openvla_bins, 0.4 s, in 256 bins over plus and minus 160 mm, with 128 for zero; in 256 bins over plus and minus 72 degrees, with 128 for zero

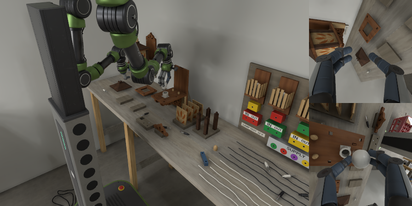R 66 -128 1559, -15 96 24, -54 12 -83, 35, tips 0 -27 145, 12 25 146, -12 26 147. L -185 -220 1719, 27 22 94, -19 97 -17, 40, tips 0 29 146, 12 -28 146, -12 -28 147. Base. Camera 1711, -3 -87 -50

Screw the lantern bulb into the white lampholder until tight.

132 135 143 128 127 127 41 128 128 128 128 128 128 128 128 128 128 128 128 128 128 128 81 128 128 128 128 128 128 128 128 128 128 128 128
